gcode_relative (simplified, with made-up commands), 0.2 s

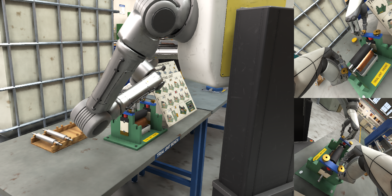R 672 -4 179, 0 0 -100, -54 84 0, 17, tips 16 34 134, 26 68 135, 7 66 134, -11 44 68. L 509 134 179, 0 0 -100, -98 -22 0, 16, tips 16 -34 133, 26 -66 135, 6 -66 134, -11 -44 69. Base. Camera -534 568 539, 86 -43 -26, -44 -90 2

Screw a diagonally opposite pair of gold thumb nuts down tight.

T1 G91 G1 X0.3 Y-0.1 Z-0.7 A-0.1 B-0.1 C-17.0 S1.3
T1 M100 (thumb) 1.1 5.2 -2.3
T1 M100 (index) -0.5 -2.9 -0.8
T1 M100 (middle) -0.7 -2.3 -0.4
T1 M100 (ring) 0.0 0.0 -1.2
T2 G91 G1 X0.7 Y-0.3 Z-0.4 A0.0 B0.2 C-17.0 S0.9
T2 M100 (thumb) -0.6 1.2 1.7
T2 M100 (ring) 0.0 -0.1 -2.7
